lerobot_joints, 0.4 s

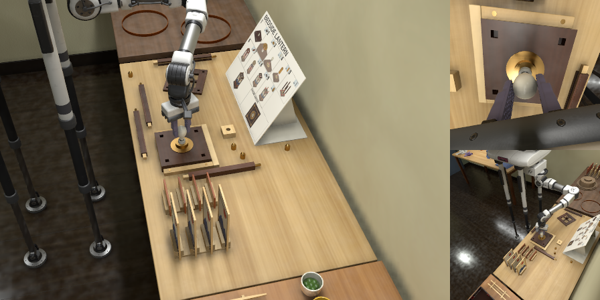R joints -1 91 102 115 94 78 136, 486 -367 97, 0 -1 -100, -94 -33 0, 34. Torso joints 653. Base. Camera 298 -1649 1275, 18 69 -70, 97 -23 2
{"j1.pos": -0.7, "j2.pos": 91.4, "j3.pos": 102.1, "j4.pos": 115.0, "j5.pos": 94.2, "j6.pos": 77.9, "j7.pos": 136.2, "grip.pos": 31, "t1.pos": 652.7, "forward.pos": 0.0, "left.pos": 0.0, "turn_left.pos": 0.0}

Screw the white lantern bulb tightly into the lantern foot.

{"j1.pos": -0.4, "j2.pos": 91.8, "j3.pos": 102.3, "j4.pos": 114.9, "j5.pos": 93.8, "j6.pos": 77.8, "j7.pos": 145.7, "grip.pos": 44, "t1.pos": 652.6, "forward.pos": 0.0, "left.pos": 0.0, "turn_left.pos": 0.0}
